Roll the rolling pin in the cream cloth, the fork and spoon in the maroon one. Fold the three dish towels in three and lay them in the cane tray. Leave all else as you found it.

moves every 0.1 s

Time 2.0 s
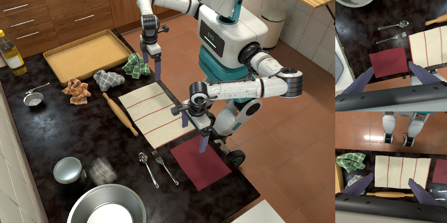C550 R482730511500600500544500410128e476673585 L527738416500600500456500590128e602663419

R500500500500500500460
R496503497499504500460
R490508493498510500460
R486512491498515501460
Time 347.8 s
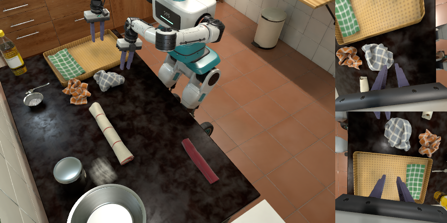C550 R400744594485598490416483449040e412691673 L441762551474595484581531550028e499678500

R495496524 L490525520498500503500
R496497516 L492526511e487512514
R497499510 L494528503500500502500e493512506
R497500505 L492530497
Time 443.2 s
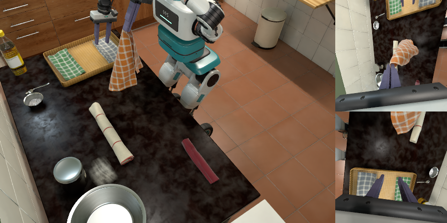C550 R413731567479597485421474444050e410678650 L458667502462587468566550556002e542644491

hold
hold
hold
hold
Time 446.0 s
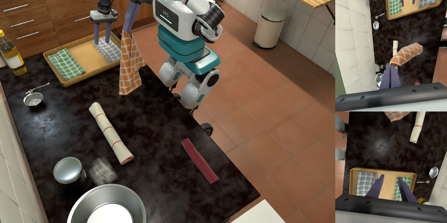C550 R413731567479597485421474444050e410678650 L458667502462587468566550556002e542644491

hold
hold
hold
hold
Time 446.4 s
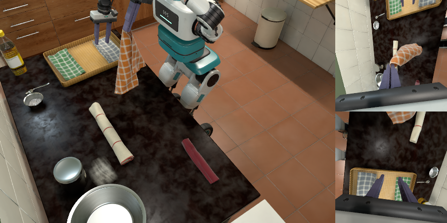C550 R413731567479597485421474444050e410678650 L458667502462587468566550556002e542644491

hold
hold
hold
hold
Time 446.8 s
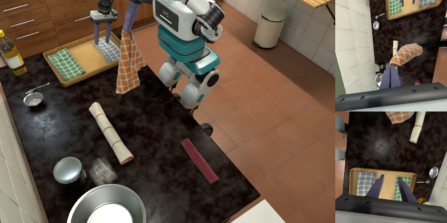C550 R413731567479597485421474444050e410678650 L458667502462587468566550556002e542644491

hold
hold
hold
hold
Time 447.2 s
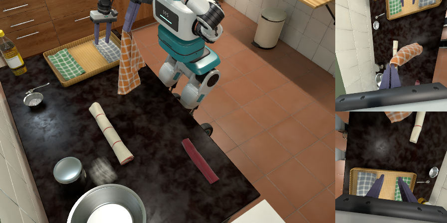C550 R413731567479597485421474444050e410678650 L458667502462587468566550556002e542644491

hold
hold
hold
hold
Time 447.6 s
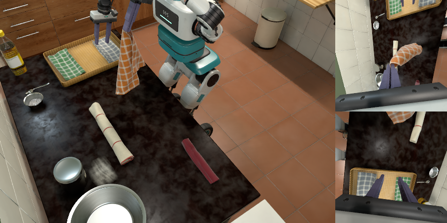C550 R413731567479597485421474444050e410678650 L458667502462587468566550556002e542644491

hold
hold
hold
hold
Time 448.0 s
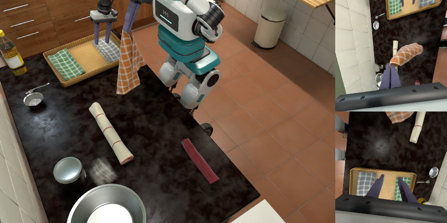C550 R413731567479597485421474444050e410678650 L458667502462587468566550556002e542644491

hold
hold
hold
hold
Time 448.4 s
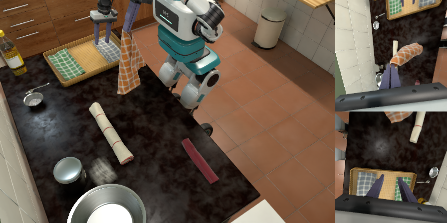C550 R413731567479597485421474444050e410678650 L458667502462587468566550556002e542644491

hold
hold
hold
hold
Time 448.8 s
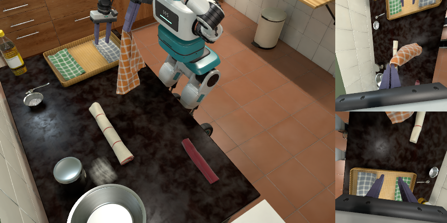C550 R413731567479597485421474444050e410678650 L458667502462587468566550556002e542644491

hold
hold
hold
hold
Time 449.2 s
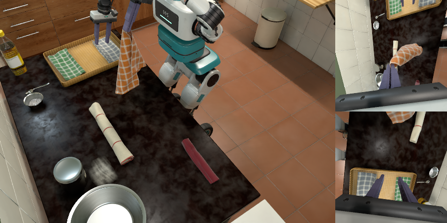C550 R413731567479597485421474444050e410678650 L458667502462587468566550556002e542644491

hold
hold
hold
hold
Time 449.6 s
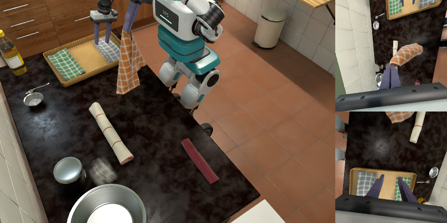C550 R413731567479597485421474444050e410678650 L458667502462587468566550556002e542644491

hold
hold
hold
hold
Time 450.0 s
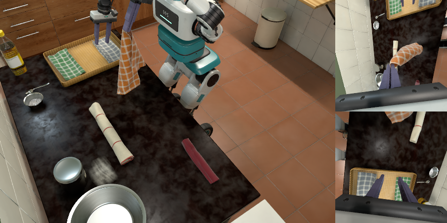C550 R413731567479597485421474444050e410678650 L458667502462587468566550556002e542644491

hold
hold
hold
hold
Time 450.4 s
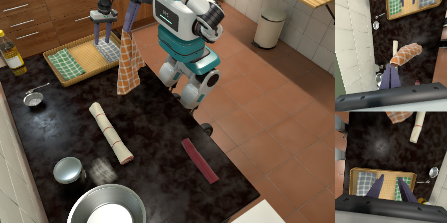C550 R413731567479597485421474444050e410678650 L458667502462587468566550556002e542644491

R504498497498501499494 L500500500503494502500
R508496495496503498500 L499501500506488504500
R509496494496503497500 L499501499507486504500
R509496494496503497500 L499502499507485504500
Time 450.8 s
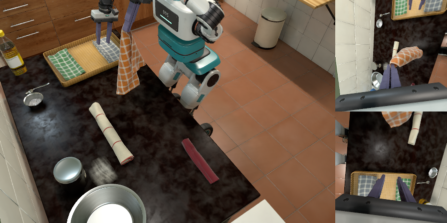C550 R415729565480596481419473448044e410678650 L458667502463587469555548568002e541644491

R509497493496503497500 L499502499507485504500
R509496494495503497500 L499501500507486504500
R510496494495503497500 L500501500507486504500
R509496494496503497500 L499501500507486504500e502498502
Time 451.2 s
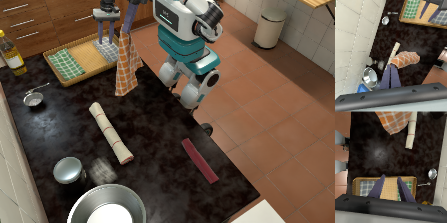C550 R419727563484596475415474454044e410678650 L458668501464589470535542583002e541644491

R509496493496502497500 L499501499507486505500
R509496493495502497500 L499501499507486505500
R509496494495503497500 L499501500507486504500
R509496495496503497500 L499501500507486504500
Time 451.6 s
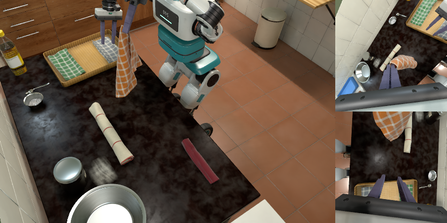C550 R423726560487594469412474459044e410678650 L457668501465589472514535593002e541643492

R509496494496503497500 L499501499507485504500
R510496493496503497500 L499501499507485503500
R509496493496503497500 L499501500507486503500
R509496494495503497500 L499501500506486503500e501497502
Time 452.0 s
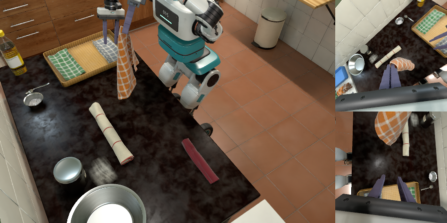C550 R427724557489593464410476465044e410678650 L457669501466590474491525597002e540643492

R509496494495503498500 L500501499506485504500
R509496494496503498500 L499501500506485504500
R509497493496502497500 L499501499507485503500
R509496494496502497500 L499501499507485503500
